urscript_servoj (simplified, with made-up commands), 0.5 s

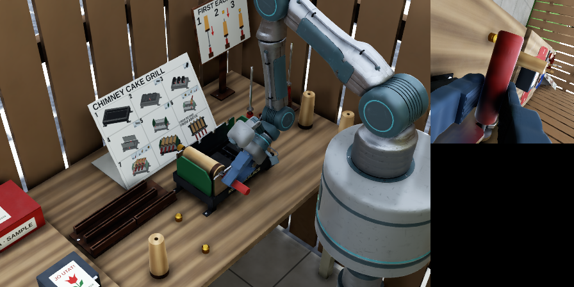R joints 25 63 127 -87 -61 77, 430 56 137, 32 82 -48, 16 45 88, 21. Torso joints 318. Base. Camera -3 1202 1325, 29 -70 -65, -92 -38 0
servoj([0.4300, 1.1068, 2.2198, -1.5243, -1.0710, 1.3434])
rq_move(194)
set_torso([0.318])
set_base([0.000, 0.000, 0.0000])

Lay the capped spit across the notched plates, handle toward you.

servoj([0.4287, 1.1062, 2.2197, -1.5245, -1.0628, 1.3456])
rq_move(86)
